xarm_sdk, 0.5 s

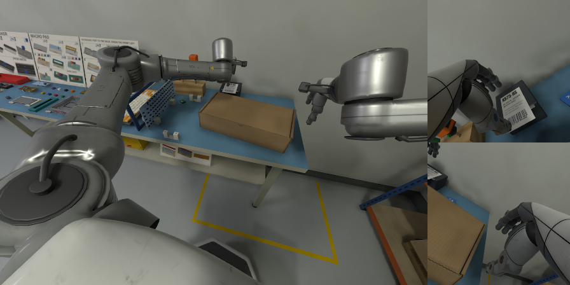R 622 -71 203, 26 0 -97, 97 3 26, 69, tips 12 8 134, 25 94 135, 7 94 135, -11 94 131. L 847 299 153, 30 7 -95, -93 -21 -31, 71, tips 12 -8 134, 25 -94 136, 6 -95 136, -12 -95 131. Base. Camera 127 37 480, 60 30 -74, 45 -89 0
right.set_servo_cartesian([621.8, -71.0, 203.1, 165.1, 0.4, 91.8])
right.set_gripper_position(568)
right.move_thumb(11.6, 8.4, 134.4)
right.move_index(25.3, 93.8, 135.5)
right.move_middle(6.6, 94.0, 135.1)
right.move_ring(-11.2, 94.2, 131.5)
left.set_servo_cartesian([846.8, 298.8, 152.9, -162.0, -0.1, -77.5])
left.set_gripper_position(579)
left.move_thumb(11.5, -7.7, 134.1)
left.move_index(24.7, -94.3, 135.5)
left.move_middle(6.2, -94.8, 135.6)
left.move_ring(-11.6, -95.3, 131.2)
base.move(0.0, 0.0, 0.0)

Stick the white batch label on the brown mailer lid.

right.set_servo_cartesian([621.5, -71.1, 203.2, 165.1, 0.4, 91.7])
right.set_gripper_position(570)
right.move_thumb(11.7, 8.2, 134.4)
right.move_index(25.3, 94.0, 135.5)
right.move_ring(-11.2, 94.3, 131.5)
left.set_servo_cartesian([845.0, 298.1, 112.6, -162.0, -0.1, -77.5])
left.set_gripper_position(499)
left.move_thumb(12.5, -11.7, 134.1)
left.move_index(24.7, -88.4, 135.5)
left.move_middle(6.2, -88.7, 135.7)
left.move_ring(-11.6, -89.0, 131.2)
base.move(0.1, -0.1, 0.0)
